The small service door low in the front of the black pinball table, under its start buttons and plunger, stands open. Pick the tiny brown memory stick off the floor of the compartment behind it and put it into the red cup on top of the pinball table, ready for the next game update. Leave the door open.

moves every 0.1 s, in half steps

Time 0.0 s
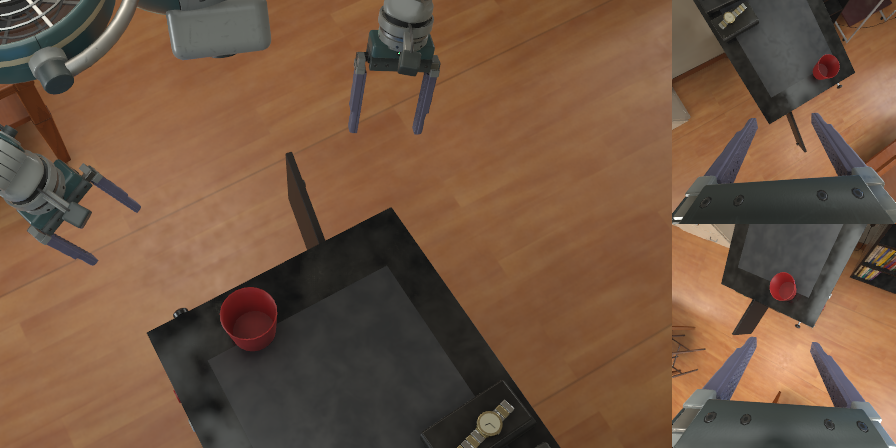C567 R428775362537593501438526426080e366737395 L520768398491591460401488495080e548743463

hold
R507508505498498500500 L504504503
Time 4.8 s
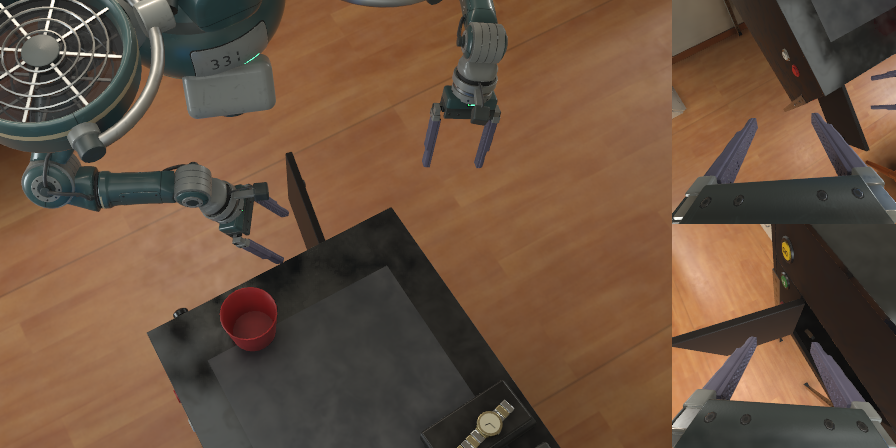C567 R481870399558581496491502400080e391816403 L554832417491591460401488495080e552784495

R500542500e500544500 L500544500e500544500
R500542500e498542498 L500542500e500544500
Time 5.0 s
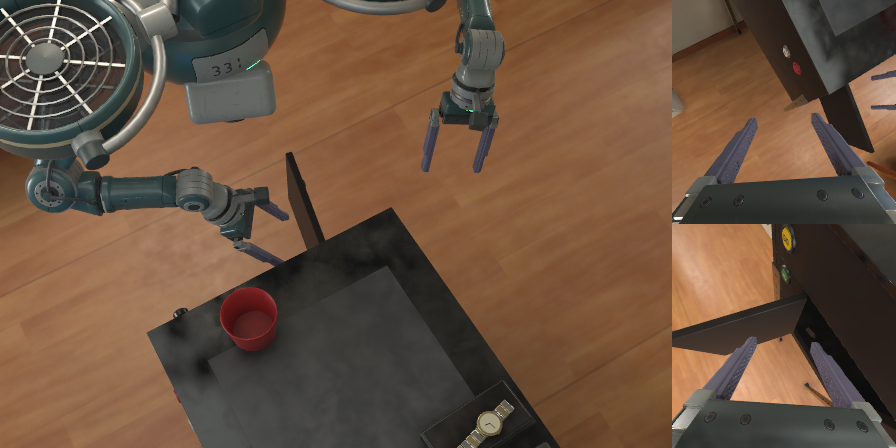C567 R481874399558581496491502400080e391821403 L554835417491591460401488495080e552789495

R500546500e500544500 L500546500e500544500
R500546500e500544500 L500546500e500544500
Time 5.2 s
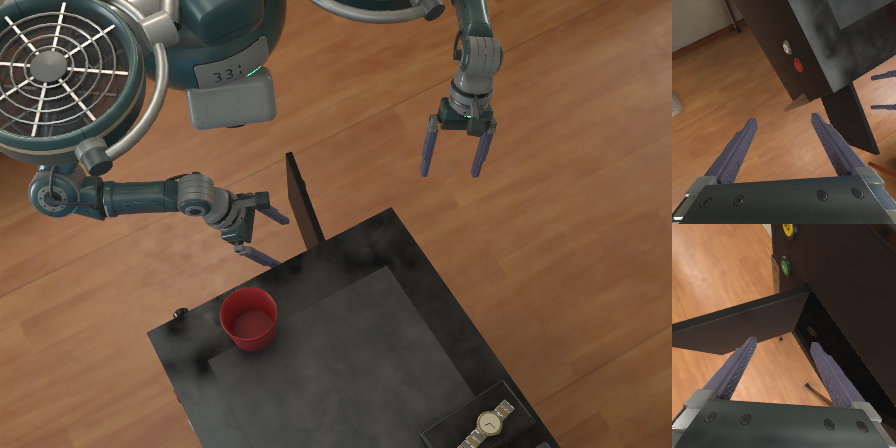C567 R481879399558581496491502400080e391825403 L554841417491591460401488495080e552793495

R500544502e500544500 L500544500e500544500
R500540500e498544500 L500540500e500544500
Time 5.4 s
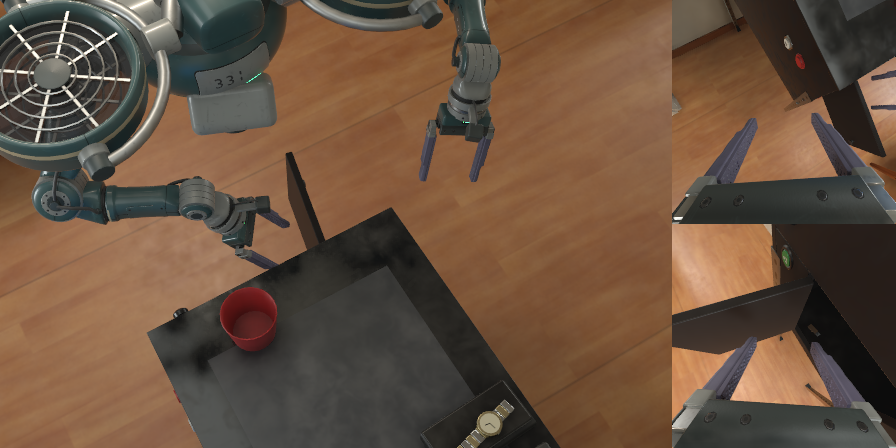C567 R481884400558581496491502400080e391829403 L554845417491591461401488495080e552798495

R500544500e500544500 L500544500e500544500
R500544500e500544500 L500544500e500544500
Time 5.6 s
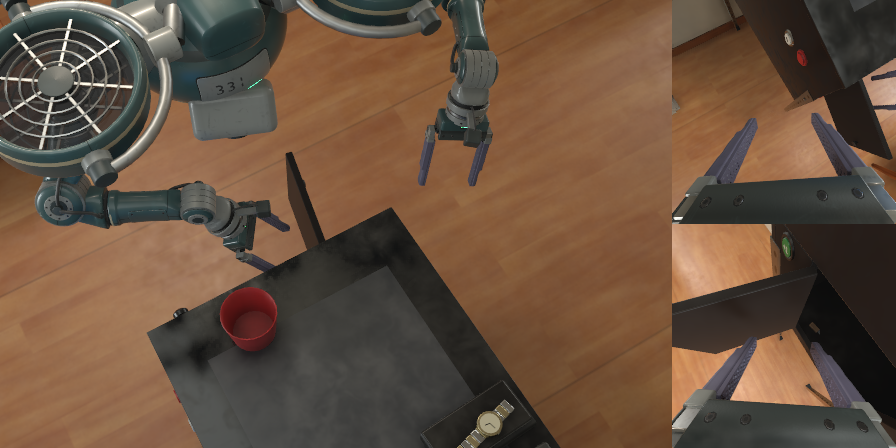C567 R481888399558581496491502400080e391834403 L554849417491591460401488495080e552802495

R500544500e500544500 L500544500e500544500
R500544500e500544500 L500544500e500544500
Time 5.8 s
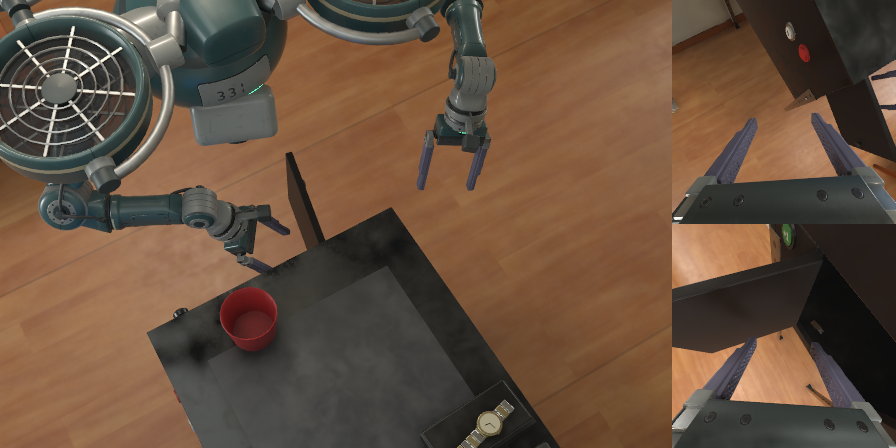C567 R481892399558581496491502400080e391838403 L554854417491591460401488495080e552807495

R500546500e500544500 L500544500e500544500
R500546500e500544500 L500544500e500544500
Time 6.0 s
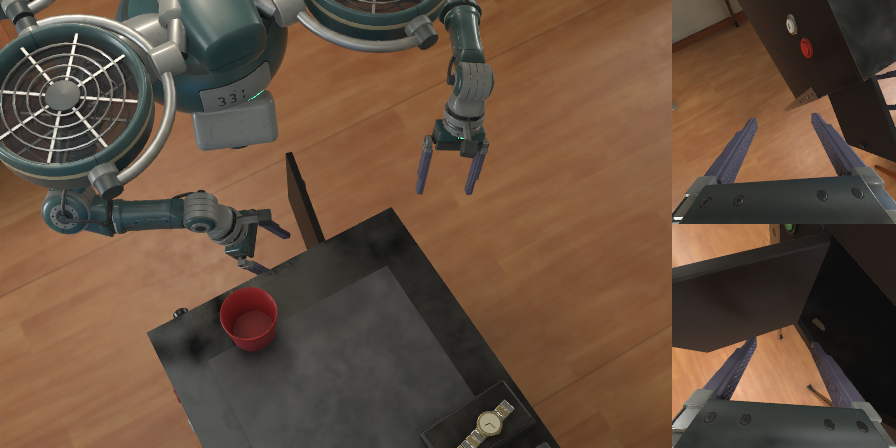C567 R481897399558581496491502400080e391843403 L554858417491591460401488495080e552811495

R500542500e500544500 L500542500e500544500
R500542500e500544500 L500544500e500544500
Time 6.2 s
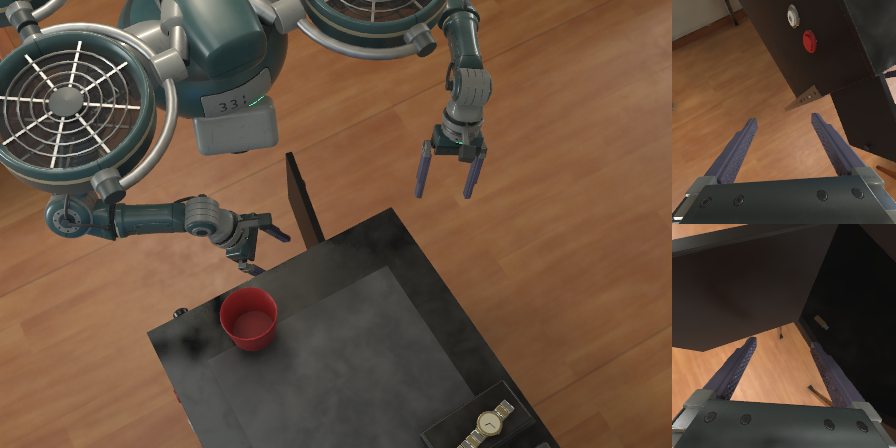C567 R481901399558581496491502400080e391847403 L554862417491591460401488495080e552815495

R500544500e498544500 L500544500e500544500
R500546500e500544500 L500546500e500544502
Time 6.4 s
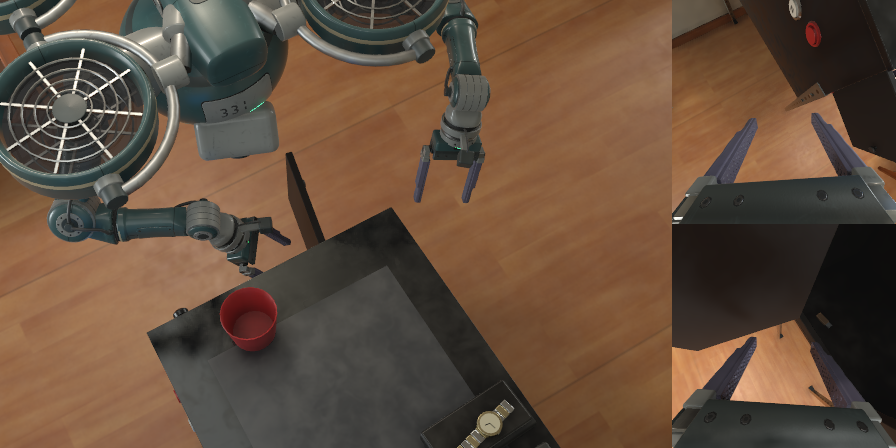C567 R481906399558581496491502400080e391851403 L554867417491591460401488495080e552820495

R500544500e500544500 L500544500e500544502
R500542500e500544500 L500544500e500544500
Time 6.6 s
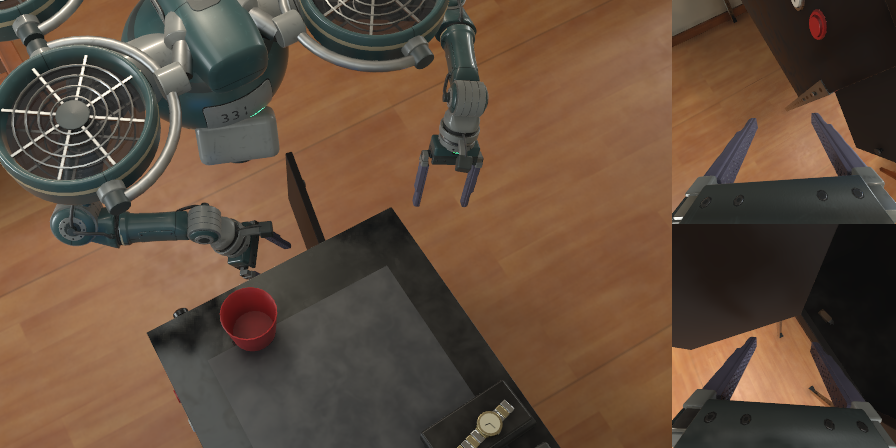C567 R481910399558581496491501400080e391856403 L554871417491591460401488495080e552824495

R500542500e498544500 L500542500e500544500
R500538500e498542498 L500538500e500542500
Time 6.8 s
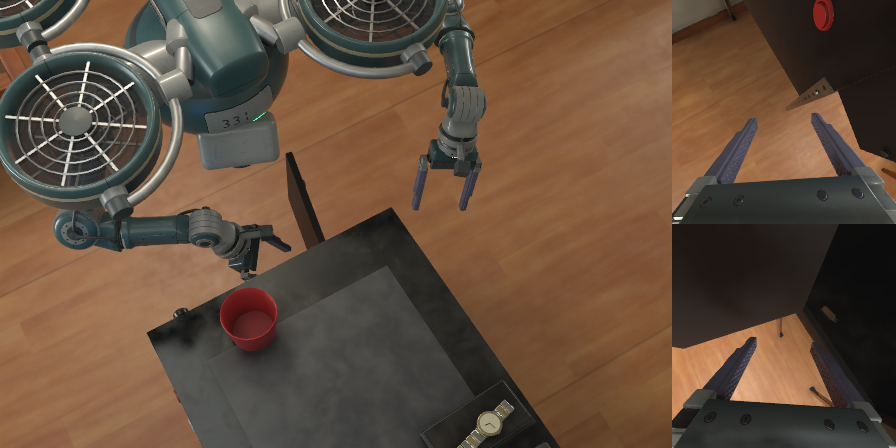C567 R481914399558581496491502400080e391860403 L554876417491591461401488495080e552829495

R500532500e499540496 L500532500e500540500
R500524500e498532498 L500524500e500532500
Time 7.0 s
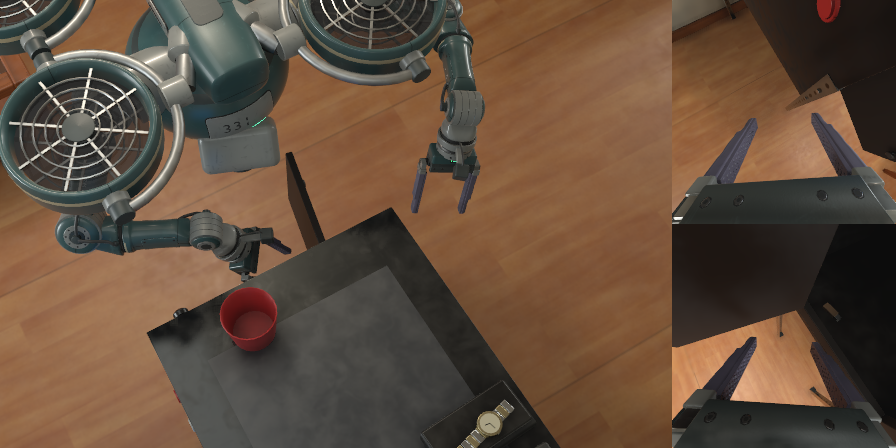C567 R481917399558581496491501400080e391864403 L554879417491591461401488495080e552833495

R500518500e498522500 L500516500e500522500
hold
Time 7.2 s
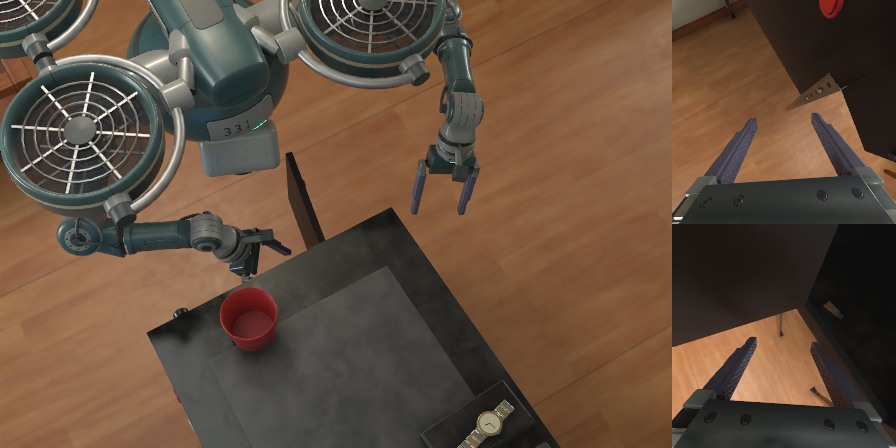C567 R481918399558581496491501400080e391867402 L554880417491591460401488495080e552835495

L500504500
hold
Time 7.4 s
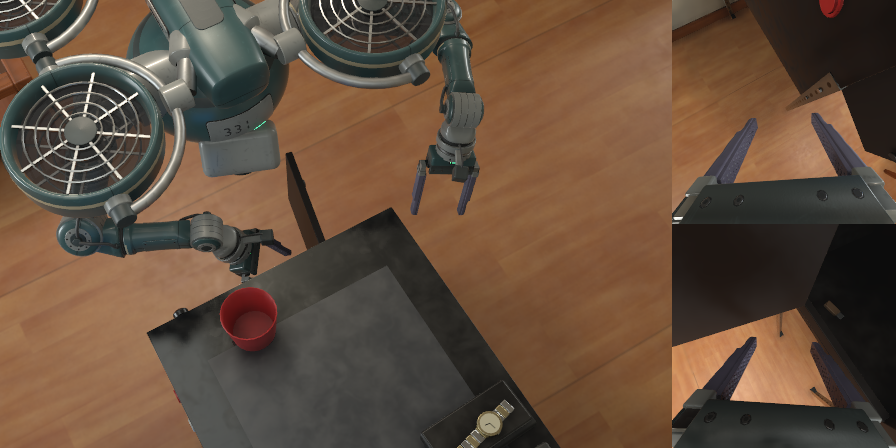C567 R481919399558581496491502400080e391867402 L554880417491591460401488495080e552835495

hold
R510502485499500494465
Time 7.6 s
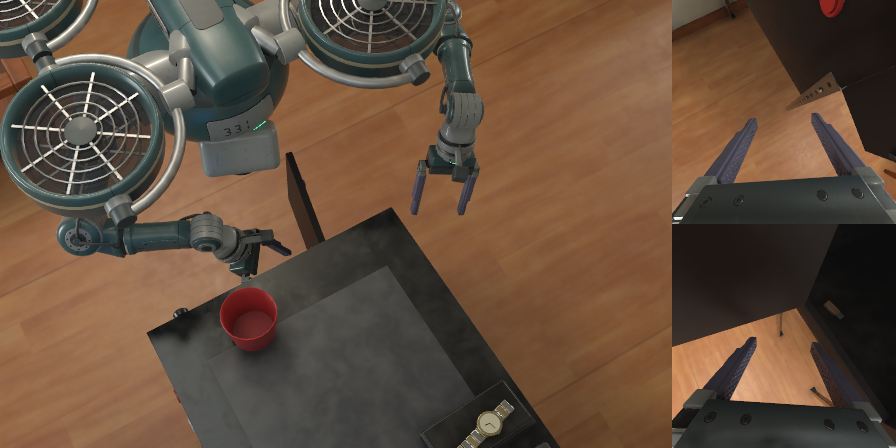C567 R482919399558581496491502400080e391867403 L554880417491591460401488495080e552835495

R519502470498502486500
R532504452499502478500
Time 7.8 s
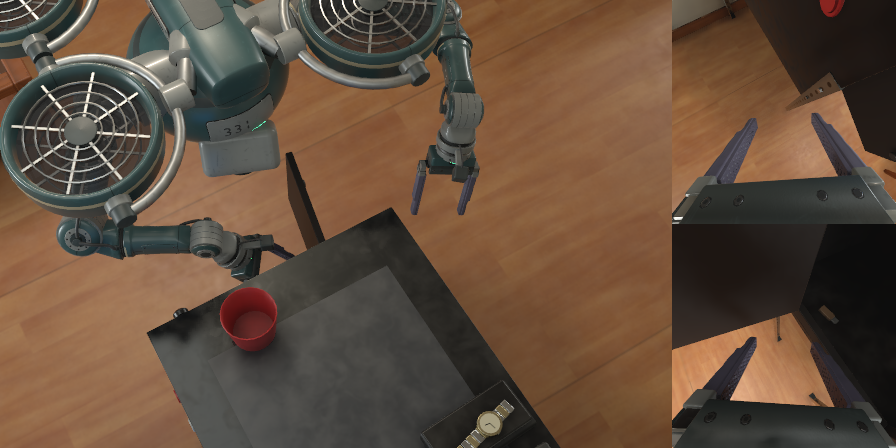C567 R484919396563578495491502400078e391867402 L554880417491591460401488495080e552836495

R537506443500502474500
R540506435500504476500
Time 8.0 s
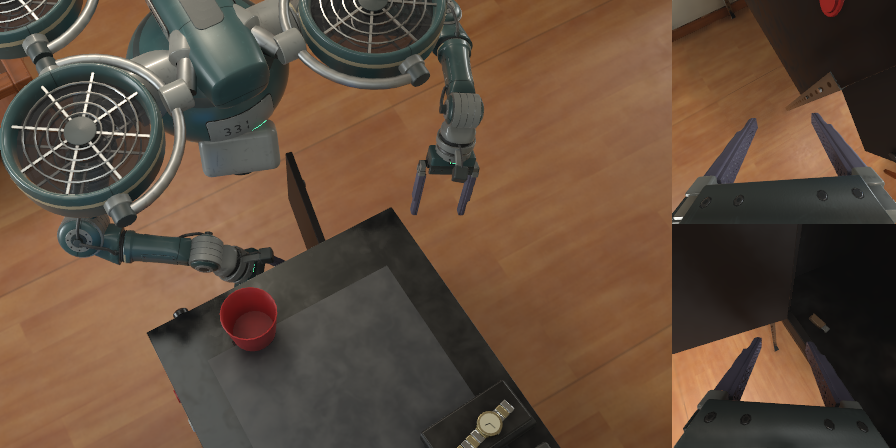C567 R488920390570572495490503401060e392867402 L554880417491591460401488495080e552836495

R538506435499504482500
R536506437500504490500
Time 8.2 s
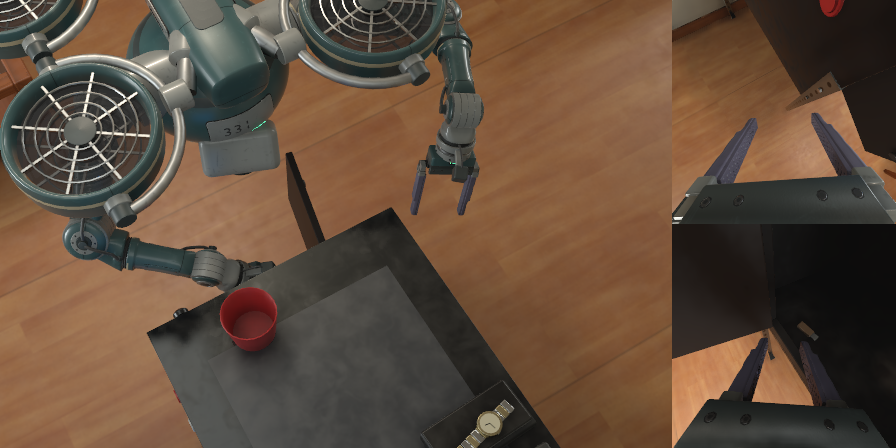C567 R492921383574568494489503401045e394866400 L554880417491591460401488495080e552836495

R534506436
R529506446497502504500
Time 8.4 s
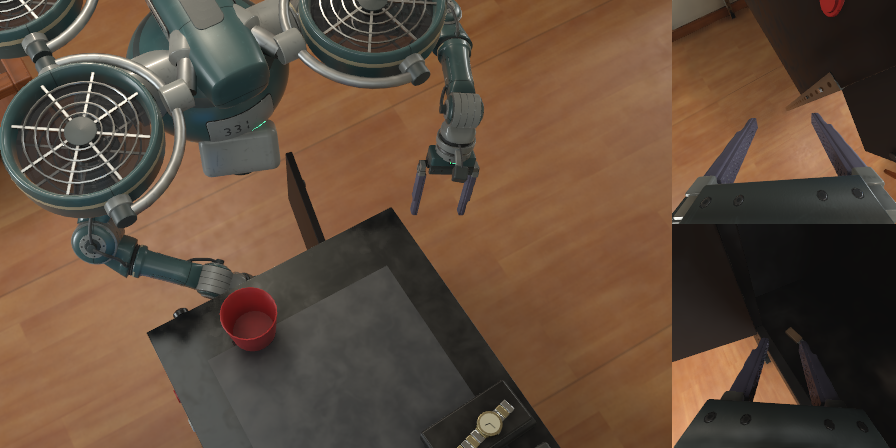C567 R495921377574567493488503401045e399865398 L554880417491591460401488495080e552835495

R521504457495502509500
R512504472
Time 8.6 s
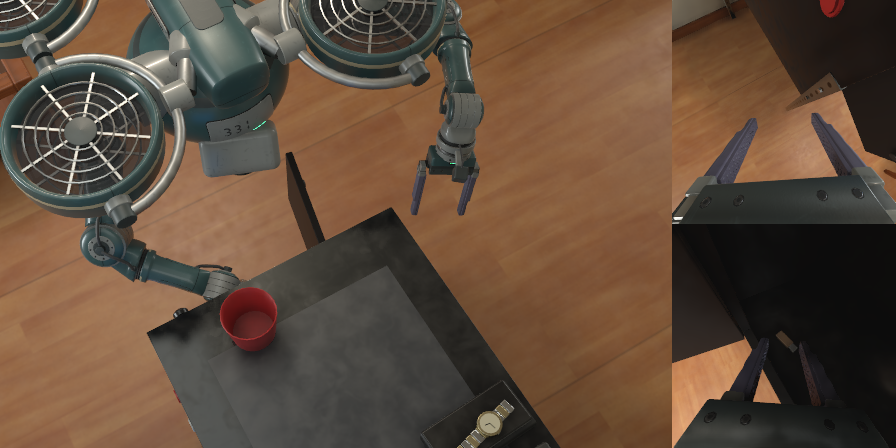C567 R497921373572569492488501401045e403864396 L554880417491591460401488495080e552836495

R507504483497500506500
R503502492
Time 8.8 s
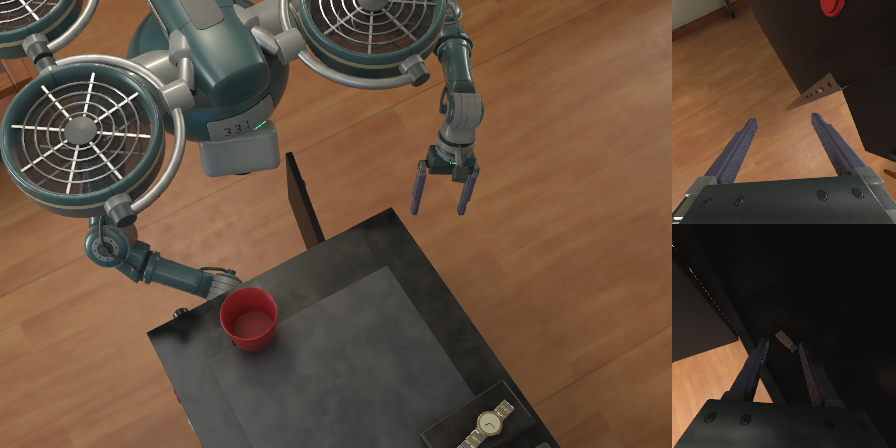C567 R498922372571570492488500401045e405864395 L554880417491591460401488495080e552836495

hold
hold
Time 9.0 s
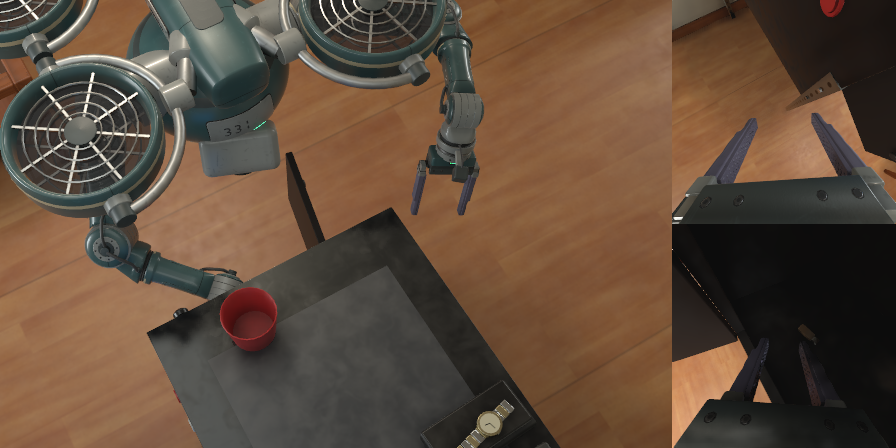C567 R498922371571570491488500401045e405863395 L554880417491591460401488495080e552836495

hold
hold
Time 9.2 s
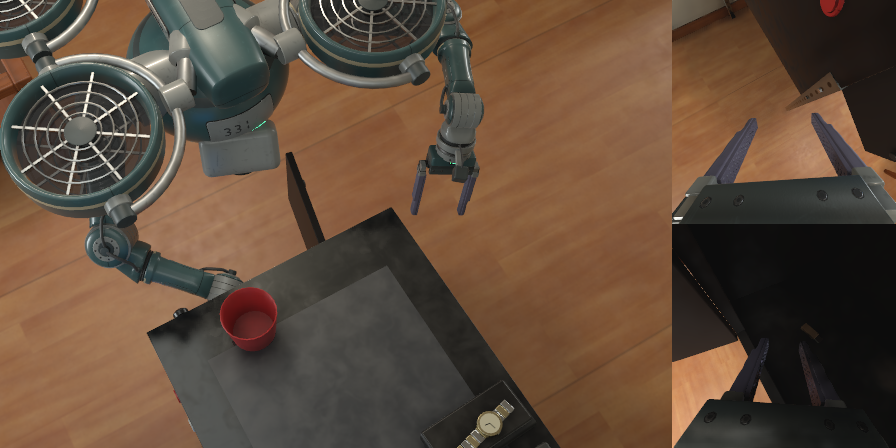C567 R498922371571570491488500401045e405864395 L554880417491591460401488495080e552836495

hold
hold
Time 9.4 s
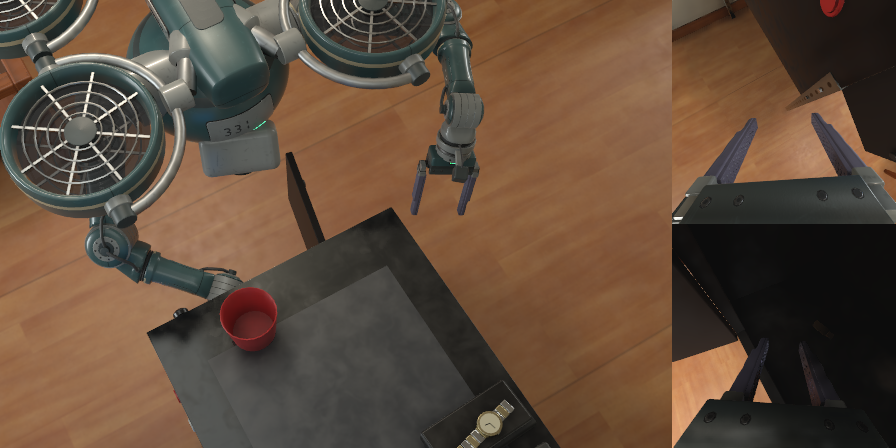C567 R498922371571570491488500401045e405864395 L554880417491591460401488495080e552836495

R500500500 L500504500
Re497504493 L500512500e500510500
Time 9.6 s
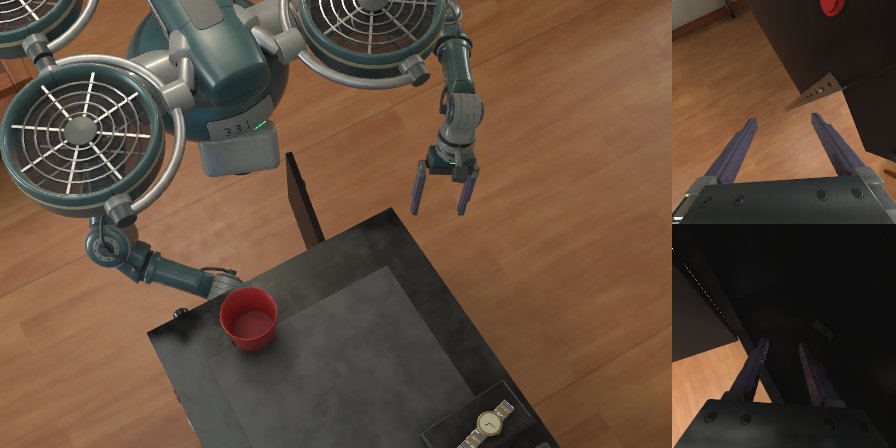C567 R498922372571570491488500401045e405864395 L554880417491591460401488495080e552836495

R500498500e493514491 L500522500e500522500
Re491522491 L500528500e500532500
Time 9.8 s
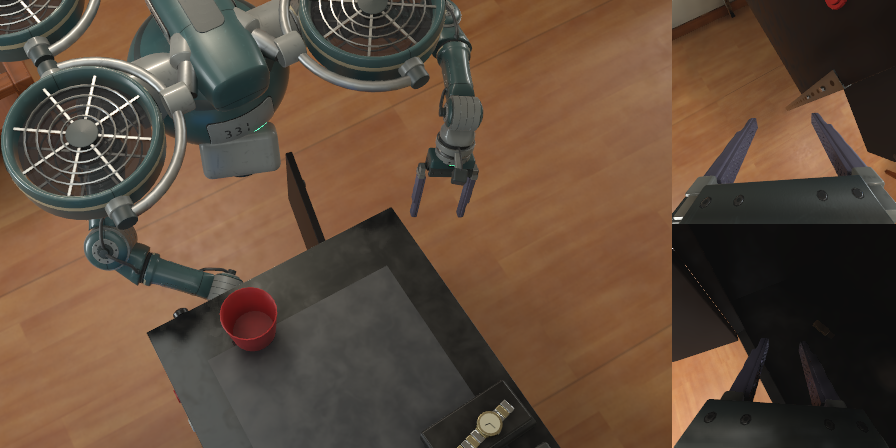C567 R498922372570571491488500401045e405865395 L554883417491591461401488495080e552838495

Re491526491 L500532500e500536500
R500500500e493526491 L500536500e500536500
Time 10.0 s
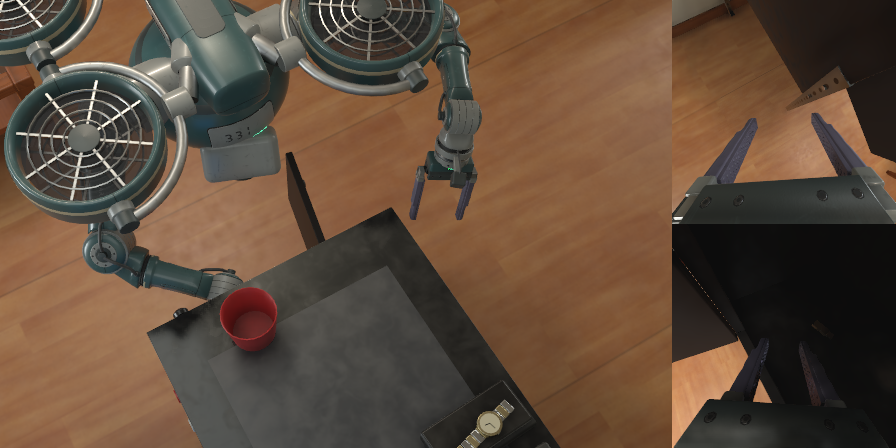C567 R498922371570570491488500401045e404867394 L554887417491591460401488495080e552841495

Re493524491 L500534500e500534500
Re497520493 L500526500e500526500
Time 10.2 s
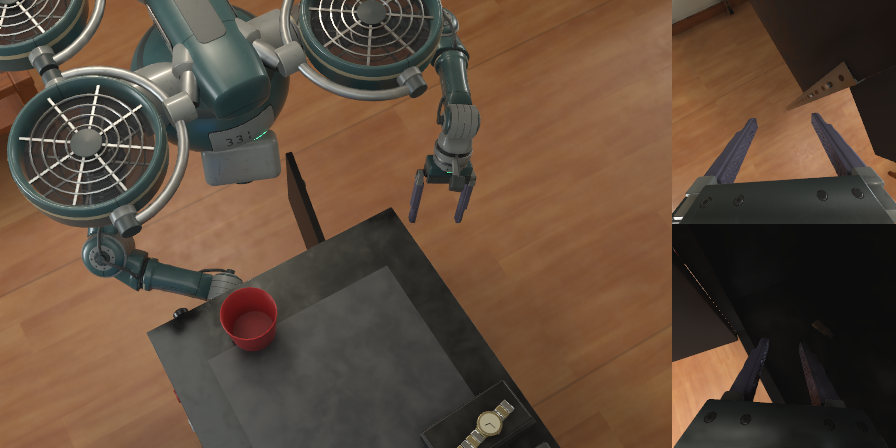C567 R498922372570570491488500401045e403870393 L554890417491591460401488495080e552845495

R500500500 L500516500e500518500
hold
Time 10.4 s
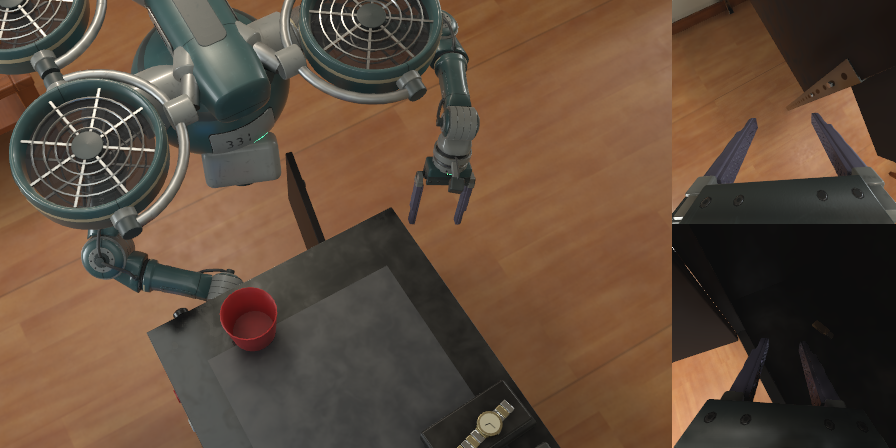C567 R498922372571570491488500401045e403871392 L554891417491591460401488495080e552847495

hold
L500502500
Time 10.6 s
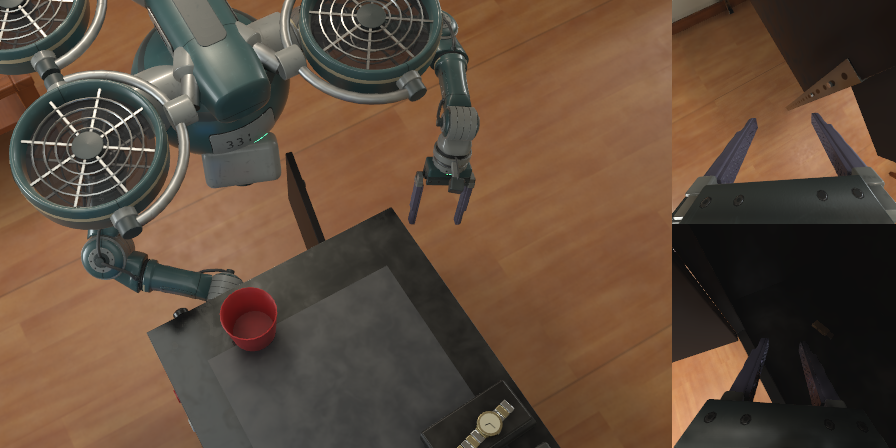C567 R498921371571570491488500401045e402871392 L554891417491591460401488495080e552847495

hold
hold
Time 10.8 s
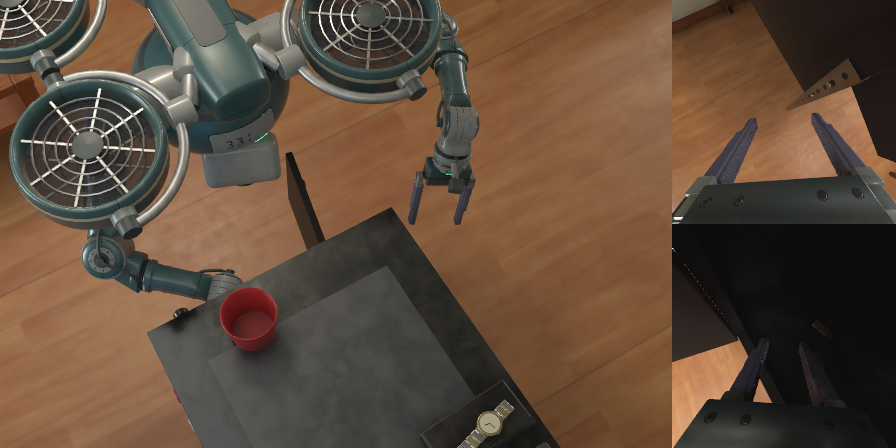C567 R498922372571570491488500401045e402871392 L554892417491591460401488495080e552847495

R510504489500506498500
R517506478499512494503
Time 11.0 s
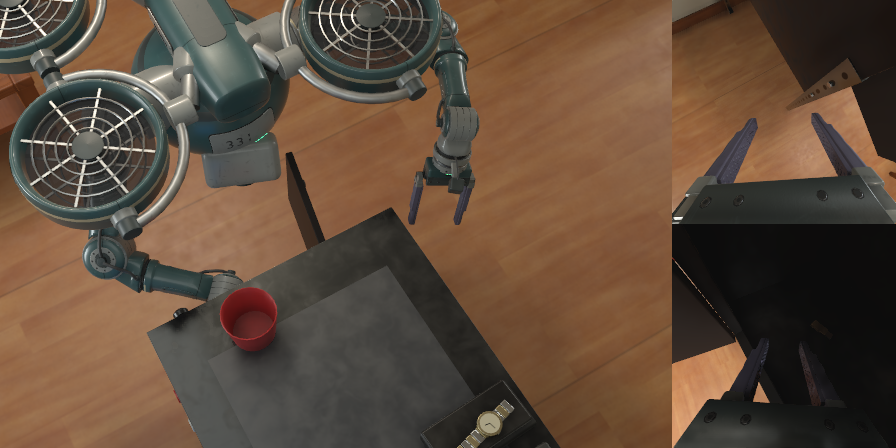C567 R499922370571570490485500401045e403872393 L554892417491591460401488495080e552847495

R528508464498518490500
R534508451496524487500
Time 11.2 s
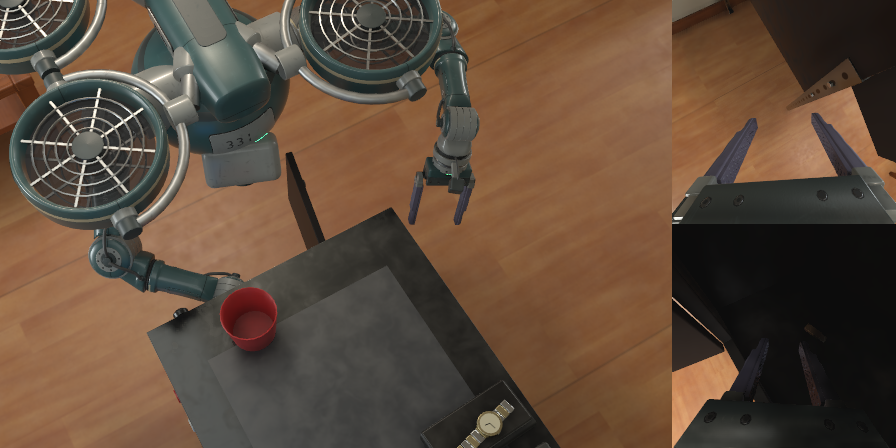C567 R502923366573567484479500402045e405873394 L554892417491591460401488495080e552847495

R542510440497528491500
R542512436499530496500
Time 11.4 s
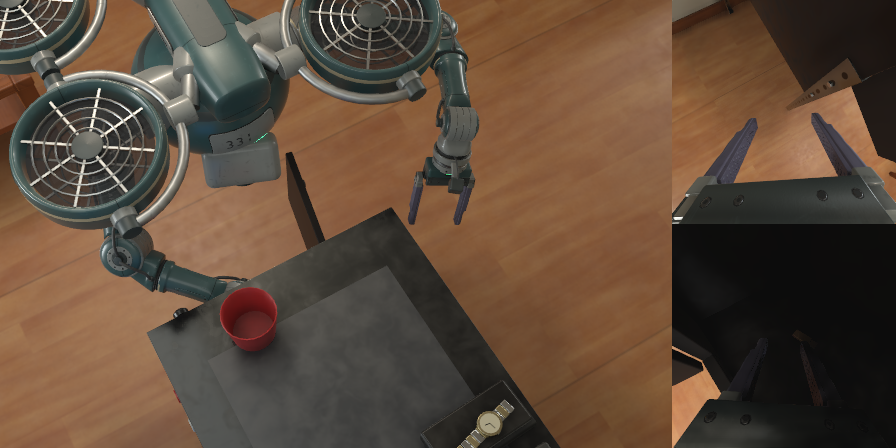C567 R506924360573565477469500405048e410874395 L554892417491591460401488495080e552847495

R542514440500526498500
R536518453500520500500
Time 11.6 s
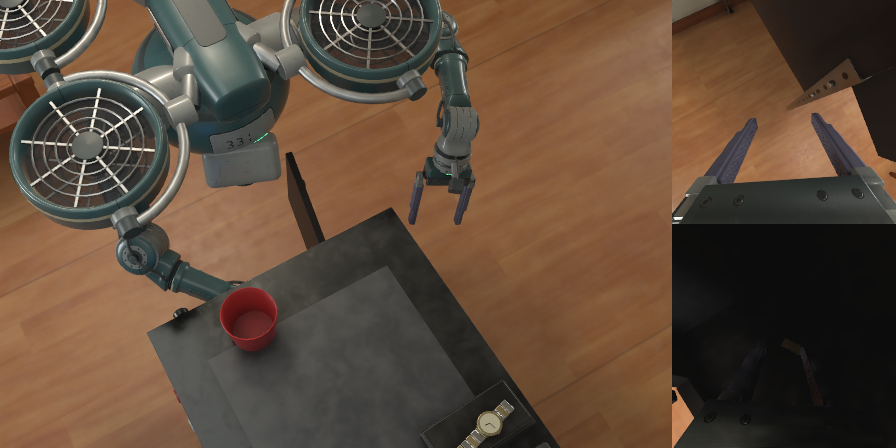C567 R510926354571564471462501408048e417874396 L554892417491591460401488495080e552847495

R531522468498512500500
R525524482498506500500
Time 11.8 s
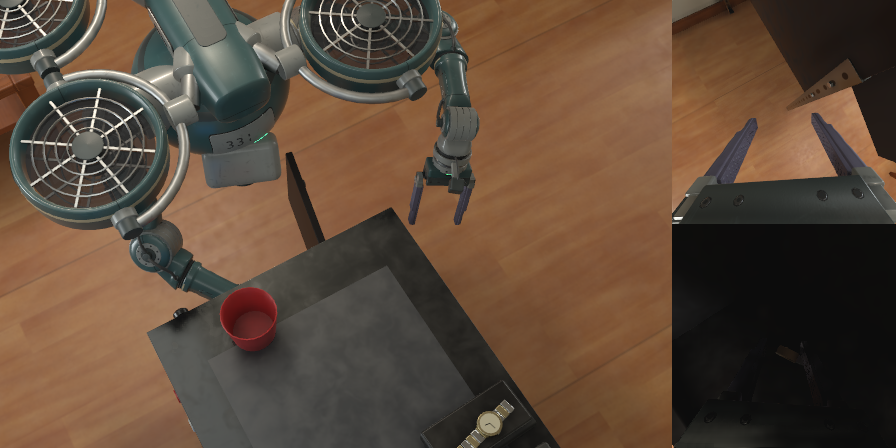C567 R513928352570564468458500409048e423873397 L554892417491591460401488495080e552847495

R518522489
R509514493
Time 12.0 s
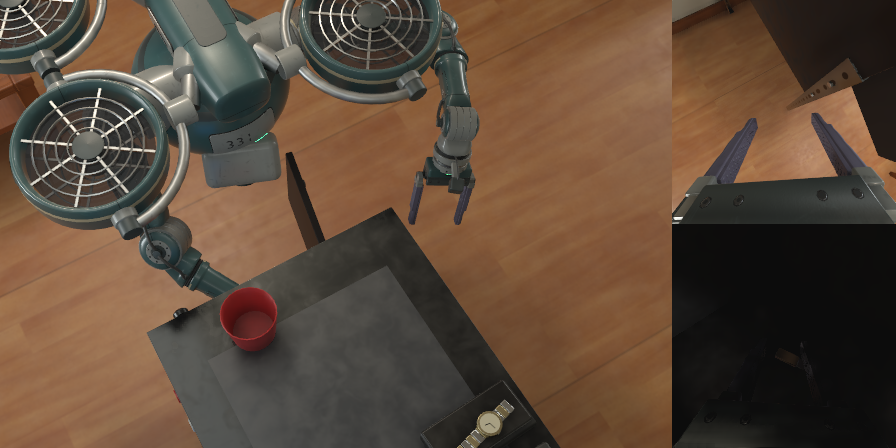C567 R514930351570564468458500409048e428872398 L554892417491591460401488495080e552847495

R496506499
R485502506
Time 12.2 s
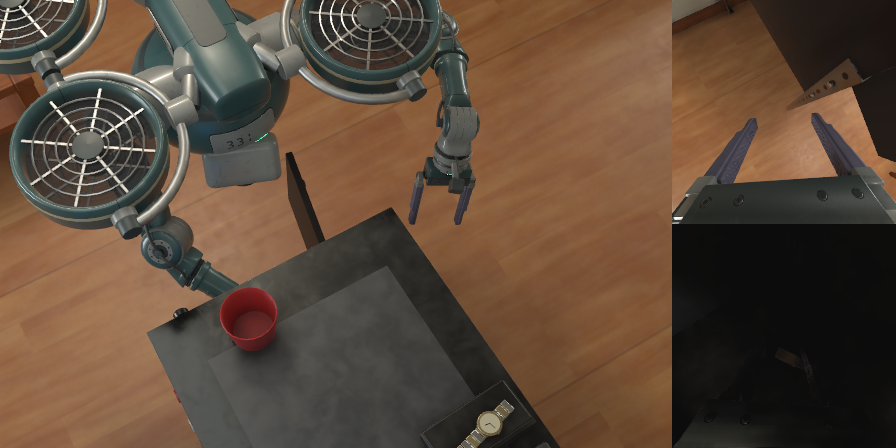C567 R514930351570564468458500409048e428872398 L554892417491591460401488495080e552847495

R478502509
R476500511500500500495
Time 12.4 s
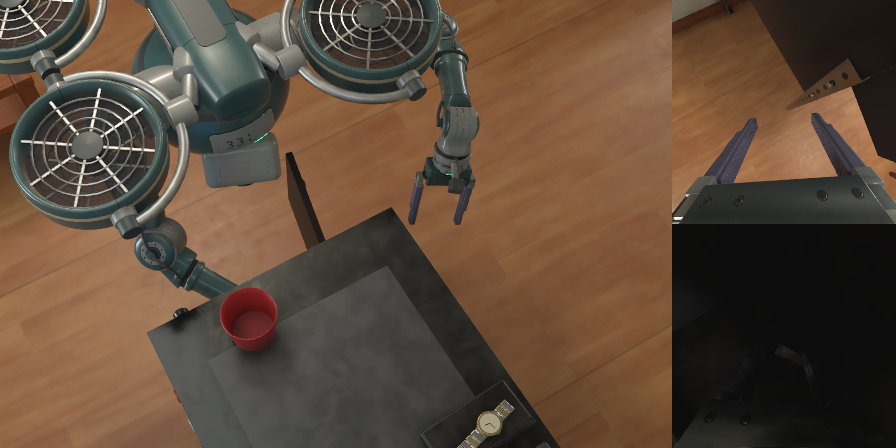C567 R512930352570564468458500409048e425873398 L554892417491591460401488495080e552847495

R476502509
R479502507500500500493
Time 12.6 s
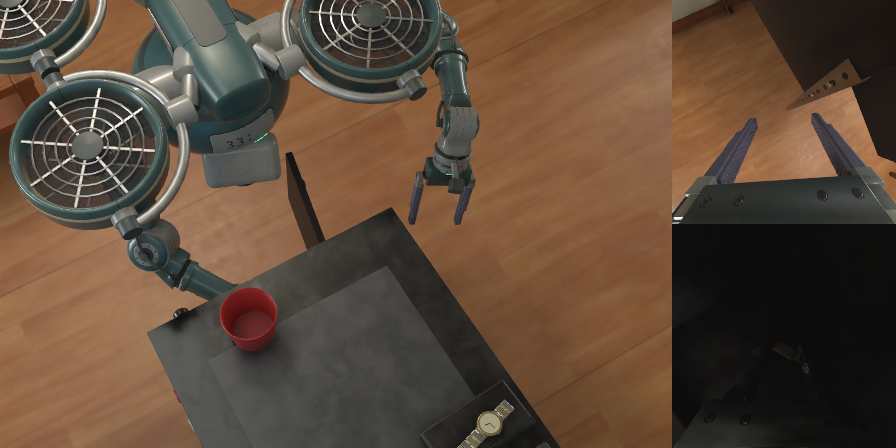C567 R510930352570564468458500409043e422875398 L554892417491591460401488495080e552847495

R483500504
R490500502
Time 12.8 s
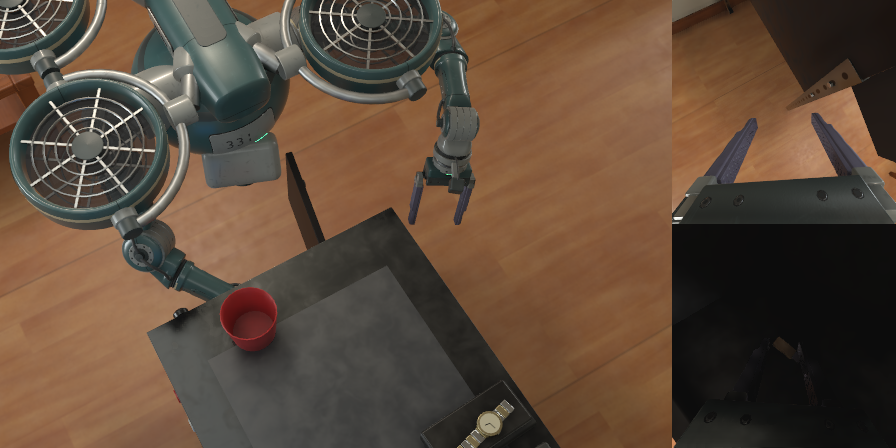C567 R508930353570564467458500409041e420876398 L554892417491591460401488495080e552847495

R494500501
hold
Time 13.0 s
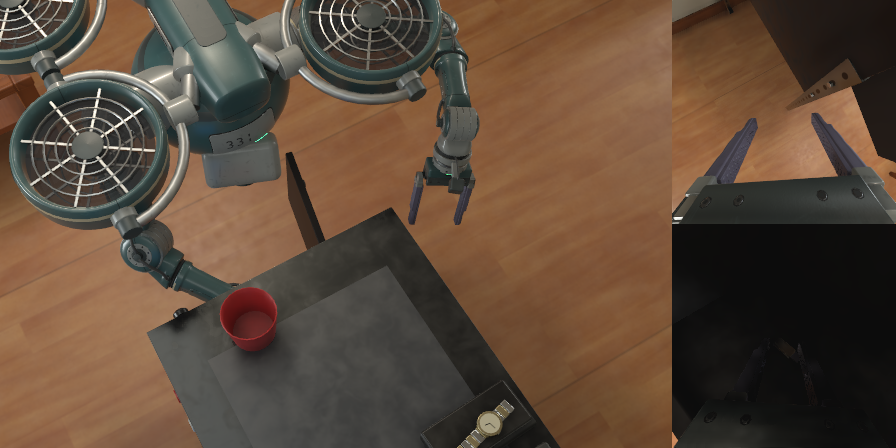C567 R507930353570564467458500409041e419876398 L554892417491591460401488495080e552847495

hold
hold
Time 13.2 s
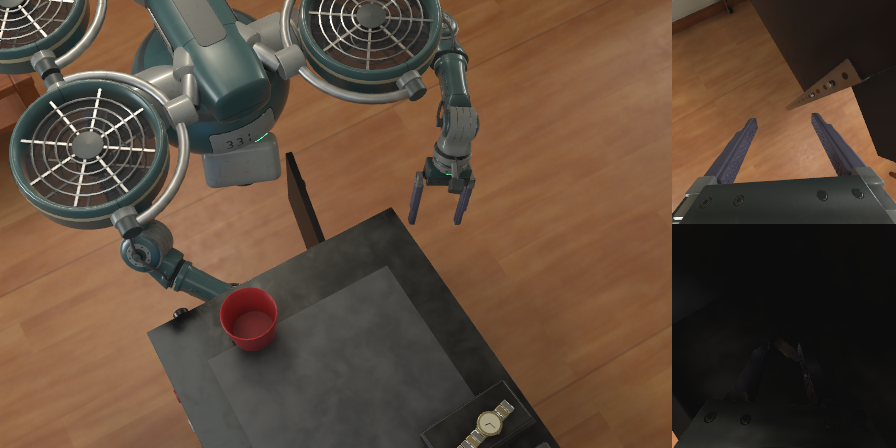C567 R507930353570564467458500409041e419876398 L554892417491591460401488495080e552847495

R500502502502492500500
R498502502502486500460
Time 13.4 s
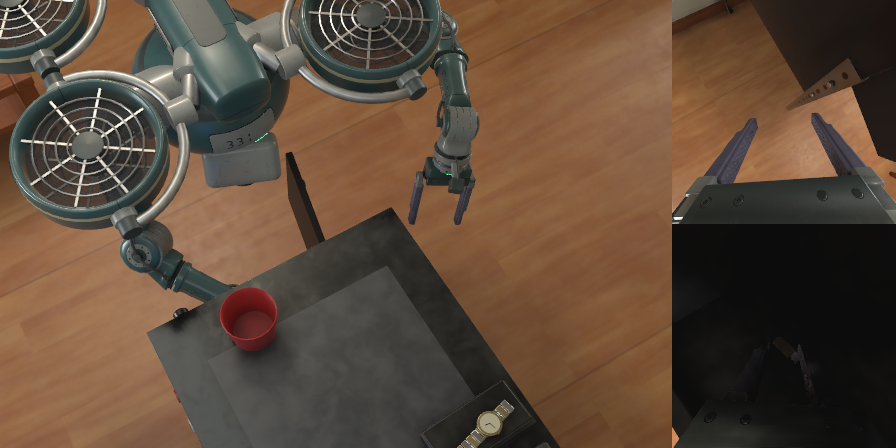C567 R507931353570564470461500408041e419875397 L554892417491591460401488495080e552847495

R496500497500488500500
R498500498
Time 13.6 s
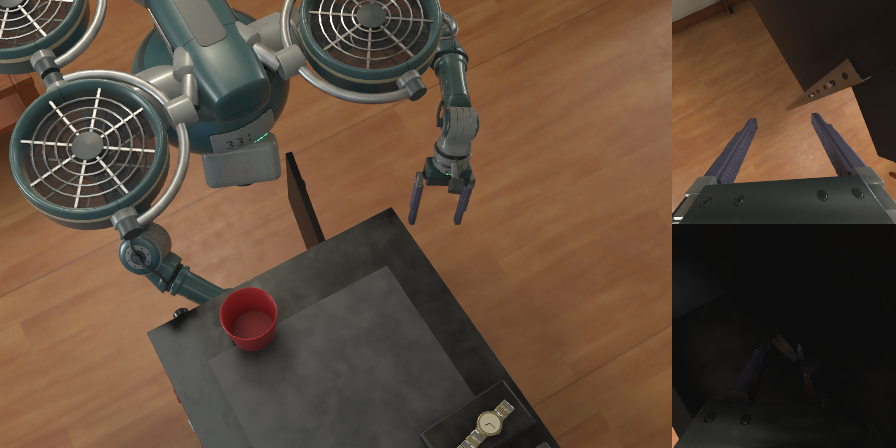C567 R507931353572564473464500407041e418874396 L554892417491591460401488495080e552847495

hold
hold
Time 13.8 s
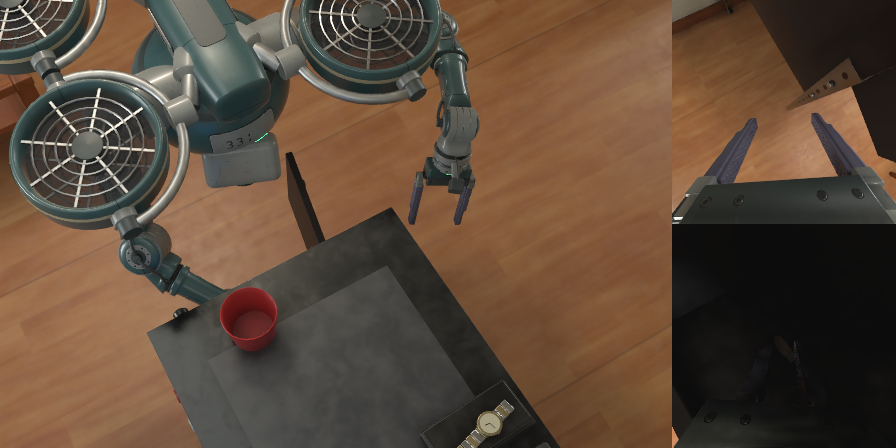C567 R507930353572564473465500406024e418874396 L554892417491591460401488495080e552847495

hold
hold
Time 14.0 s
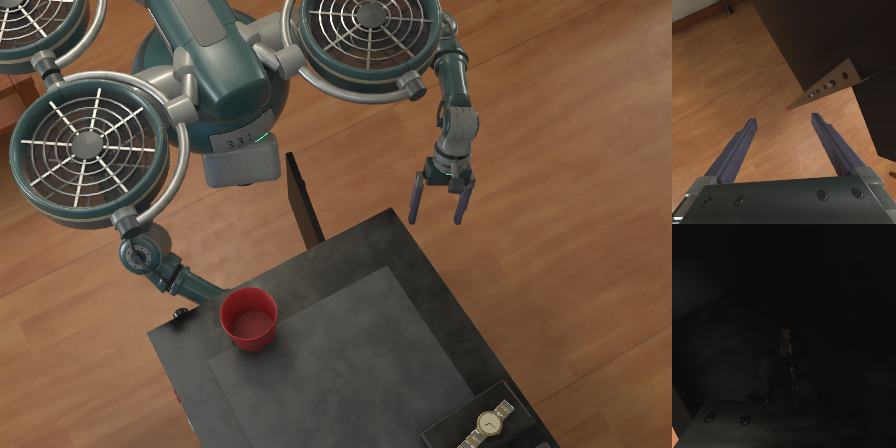C567 R507930353572564473465500407015e419874396 L554892417491591460401488495080e552847495

hold
hold
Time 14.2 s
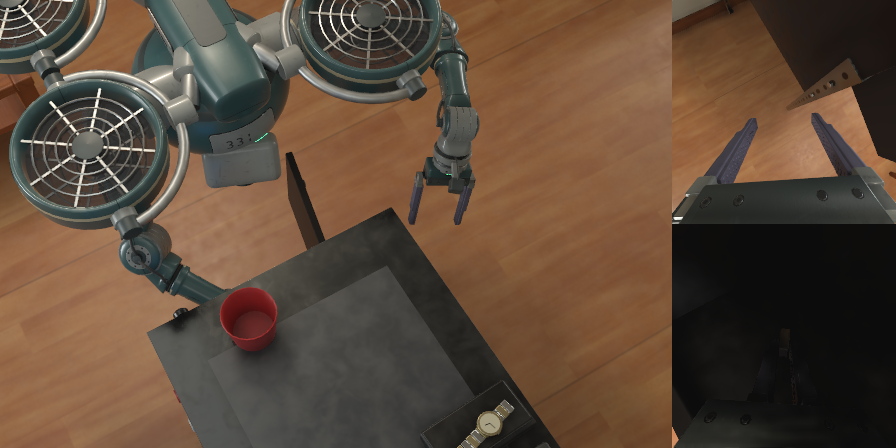C567 R507930353572564473464500407015e419874396 L554892417491591460401488495080e552847495

hold
R493486509500502500500
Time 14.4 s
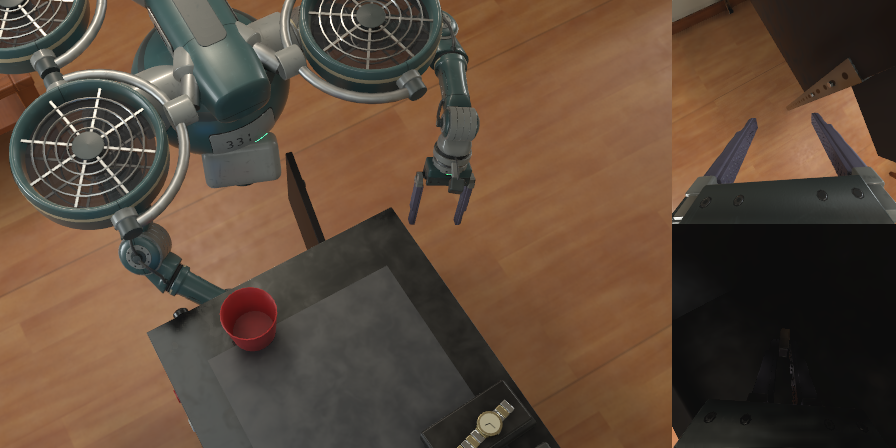C567 R507930353572564473464500407015e419874396 L554892417491591460401488495080e552847495

R485472518500504500500
R466468537502508500500
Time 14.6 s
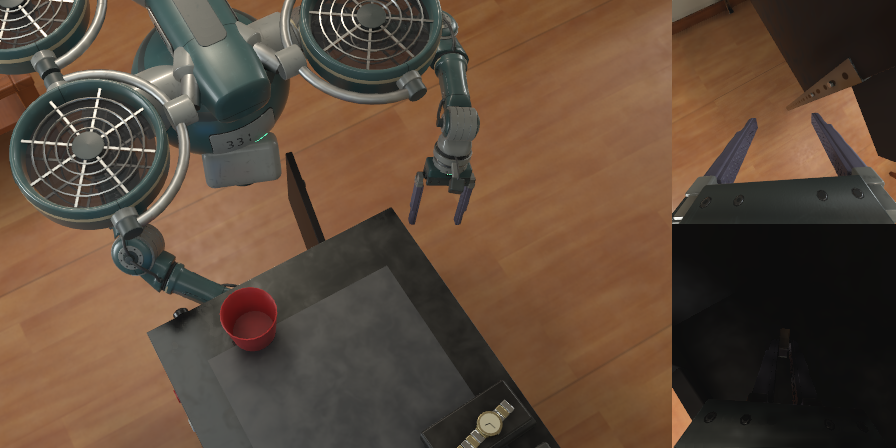C567 R505927356571564472463500407015e415875396 L554892417491591460401488495080e552847495

R447474553504512501500
R434478563506516501500
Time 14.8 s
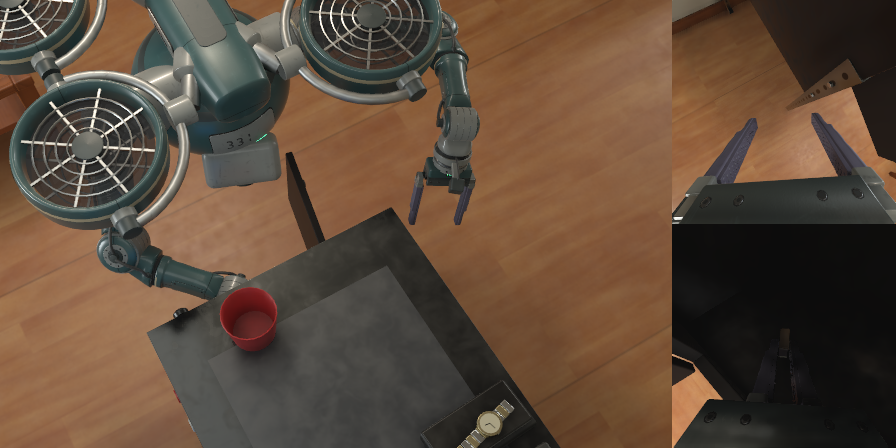C567 R499925361569565469458501409015e408878398 L554892417491591461401488495080e552847495

R428480564506516501500e420520532
R432482558508514503500
